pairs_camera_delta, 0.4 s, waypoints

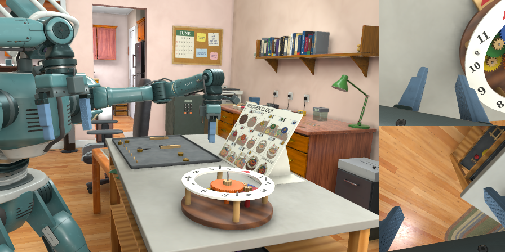R -266 7 731, 9 99 13, 36 -16 92, 110. L 77 41 1156, -2 98 18, 2 18 -98, 39. Base. Camera 424, 3 -98 -17

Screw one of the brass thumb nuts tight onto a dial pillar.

R: position x=+0 y=+0 z=+0 rotation rx=-0.1 ry=+0.0 rz=+0.0 | L: position x=-77 y=-2 z=+122 rotation rx=-0.1 ry=-5.6 rz=-0.5
